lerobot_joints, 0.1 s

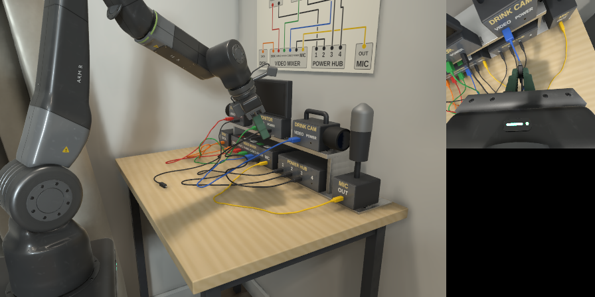R joints -27 25 92 -17 40 50, 584 154 175, 46 3 -89, -19 -97 -13, 11. Torso joints 369. Base. Camera 207 -629 375, 30 91 -27, 95 -32 -3
{"j1.pos": -27.3, "j2.pos": 24.6, "j3.pos": 91.7, "j4.pos": -16.8, "j5.pos": 39.6, "j6.pos": 50.5, "grip.pos": 10, "t1.pos": 369.3, "forward.pos": 0.0, "left.pos": 0.0, "turn_left.pos": 0.0}

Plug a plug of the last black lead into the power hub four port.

{"j1.pos": -18.6, "j2.pos": 27.7, "j3.pos": 85.5, "j4.pos": -1.7, "j5.pos": 38.8, "j6.pos": 21.1, "grip.pos": 0, "t1.pos": 369.3, "forward.pos": 0.1, "left.pos": 0.0, "turn_left.pos": 0.0}
